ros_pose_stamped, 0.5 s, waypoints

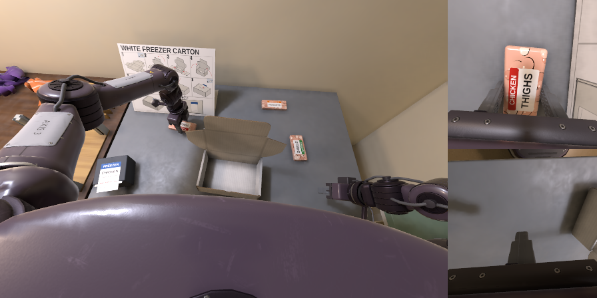R 288 -328 103, 26 25 -93, -7 97 25, 0. L 574 249 16, 0 0 -100, 99 -17 0, 57. Base. Camera 118 5 701, 45 4 -89, 9 -100 0
right_pose: {position: {x: 0.2881, y: -0.3282, z: 0.1026}, orientation: {x: -0.016, y: 0.983, z: 0.127, w: 0.132}}
right_gripper: {position: 0.0000}
left_pose: {position: {x: 0.5737, y: 0.2489, z: 0.0157}, orientation: {x: -0.765, y: -0.644, z: 0.000, w: 0.001}}
left_gripper: {position: 0.0572}
base: {forward: 0.0000, left: 0.0000, turn_left: 0.000}

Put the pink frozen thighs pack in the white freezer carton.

right_pose: {position: {x: 0.2884, y: -0.3279, z: 0.1025}, orientation: {x: -0.016, y: 0.983, z: 0.127, w: 0.133}}
left_pose: {position: {x: 0.5645, y: 0.2503, z: 0.0547}, orientation: {x: -0.768, y: -0.640, z: -0.001, w: 0.002}}
left_gripper: {position: 0.0492}
